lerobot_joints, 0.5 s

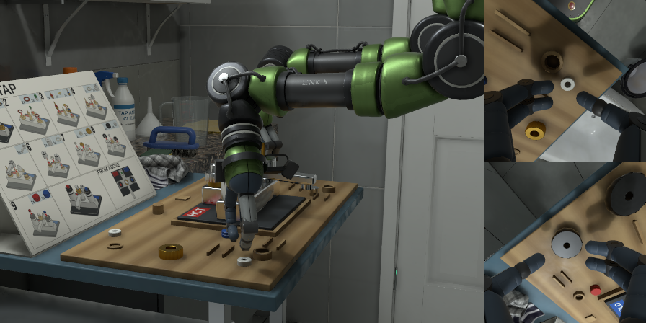R joints 3 7 79 -22 -51 -144, 565 -278 51, 0 0 -100, -86 51 0, 49, tips 0 -34 131, 12 33 132, -12 33 132. L joints -5 -4 90 -34 -108 -60, 395 253 42, 0 0 -100, -50 87 0, 27, tips 0 22 130, 12 -22 131, -12 -22 131. Torso joints 821. Base. Camera 52 1174 379, 34 -92 -21, -94 -35 0
{"right_j1.pos": 3.1, "right_j2.pos": 7.0, "right_j3.pos": 79.2, "right_j4.pos": -22.0, "right_j5.pos": -51.4, "right_j6.pos": -144.1, "right_grip.pos": 39, "right_thumb_x.pos": 0.0, "right_thumb_y.pos": -33.8, "right_thumb_z.pos": 130.9, "right_index_x.pos": 11.5, "right_index_y.pos": 32.7, "right_index_z.pos": 132.3, "right_middle_x.pos": -11.5, "right_middle_y.pos": 32.7, "right_middle_z.pos": 132.1, "left_j1.pos": -4.8, "left_j2.pos": -4.1, "left_j3.pos": 90.3, "left_j4.pos": -33.8, "left_j5.pos": -108.2, "left_j6.pos": -60.0, "left_grip.pos": 22, "left_thumb_x.pos": 0.0, "left_thumb_y.pos": 22.4, "left_thumb_z.pos": 130.0, "left_index_x.pos": 11.5, "left_index_y.pos": -22.1, "left_index_z.pos": 131.1, "left_middle_x.pos": -11.5, "left_middle_y.pos": -22.1, "left_middle_z.pos": 131.0, "t1.pos": 821.0, "forward.pos": 0.0, "left.pos": 0.0, "turn_left.pos": 0.0}

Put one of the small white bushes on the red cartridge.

{"right_j1.pos": 3.1, "right_j2.pos": 7.0, "right_j3.pos": 79.1, "right_j4.pos": -22.0, "right_j5.pos": -51.4, "right_j6.pos": -144.1, "right_grip.pos": 39, "right_thumb_x.pos": 0.0, "right_thumb_y.pos": -33.9, "right_thumb_z.pos": 130.8, "right_index_x.pos": 11.5, "right_index_y.pos": 31.9, "right_index_z.pos": 132.3, "right_middle_x.pos": -11.5, "right_middle_y.pos": 33.0, "right_middle_z.pos": 132.2, "left_j1.pos": -3.8, "left_j2.pos": -3.4, "left_j3.pos": 87.5, "left_j4.pos": -32.7, "left_j5.pos": -107.9, "left_j6.pos": -56.7, "left_grip.pos": 22, "left_thumb_x.pos": 0.0, "left_thumb_y.pos": 22.4, "left_thumb_z.pos": 130.1, "left_index_x.pos": 11.5, "left_index_y.pos": -21.5, "left_index_z.pos": 130.9, "left_middle_x.pos": -11.5, "left_middle_y.pos": -22.0, "left_middle_z.pos": 131.1, "t1.pos": 821.0, "forward.pos": -0.1, "left.pos": 0.1, "turn_left.pos": 0.0}
